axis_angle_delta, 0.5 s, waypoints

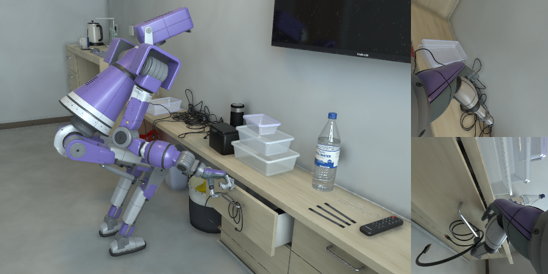R 303 -506 426, 16 -59 -79, 97 -5 23, 29, tips 16 16 107, 16 78 107, 7 43 74, -10 40 66. L 439 399 775, 78 -59 -23, -48 -79 38, 96, tips 15 12 123, 21 -106 124, 4 -106 125, -13 -107 122. Camera -477 -1629 1145, 49 81 -32, 86 -51 2

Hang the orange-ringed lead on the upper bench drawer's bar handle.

right position: -1.3 0.1 0.4; rotation: 0.04 0.91 0.42 13.3; gripper: 3.7; thumb: -0.1 -0.6 0.7; index: -0.1 0.6 0.8; middle: 0.0 0.0 0.0; ring: 0.0 0.0 -0.1
left position: 0.0 0.0 0.0
